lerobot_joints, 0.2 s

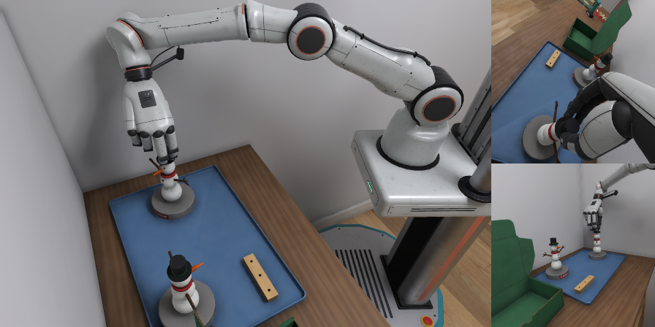R joints 4 59 40 -12 115 -155, 740 31 221, 5 -12 -99, -36 93 -13, 23, tips 21 44 176, 34 89 178, 8 89 178, -15 61 80, -31 59 72. Torso joints 583. Base. Camera 544 743 814, -2 -74 -67, -100 2 1
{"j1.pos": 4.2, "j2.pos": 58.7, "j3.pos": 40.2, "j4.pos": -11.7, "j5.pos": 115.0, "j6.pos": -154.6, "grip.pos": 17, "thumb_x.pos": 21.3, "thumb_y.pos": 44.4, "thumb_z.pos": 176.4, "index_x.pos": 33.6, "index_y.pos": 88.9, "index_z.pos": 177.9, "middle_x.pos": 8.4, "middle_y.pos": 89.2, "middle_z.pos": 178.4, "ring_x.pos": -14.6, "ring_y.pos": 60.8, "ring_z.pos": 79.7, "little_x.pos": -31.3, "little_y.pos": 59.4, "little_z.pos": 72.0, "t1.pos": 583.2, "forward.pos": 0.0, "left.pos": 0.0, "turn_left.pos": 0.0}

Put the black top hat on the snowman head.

{"j1.pos": 4.1, "j2.pos": 58.9, "j3.pos": 40.5, "j4.pos": -11.4, "j5.pos": 114.4, "j6.pos": -154.5, "grip.pos": 6, "thumb_x.pos": 22.4, "thumb_y.pos": 55.7, "thumb_z.pos": 173.8, "index_x.pos": 32.5, "index_y.pos": 82.8, "index_z.pos": 176.5, "middle_x.pos": 8.7, "middle_y.pos": 83.2, "middle_z.pos": 176.1, "ring_x.pos": -14.9, "ring_y.pos": 61.3, "ring_z.pos": 79.5, "little_x.pos": -30.3, "little_y.pos": 58.7, "little_z.pos": 72.1, "t1.pos": 583.2, "forward.pos": -0.1, "left.pos": 0.1, "turn_left.pos": 0.0}
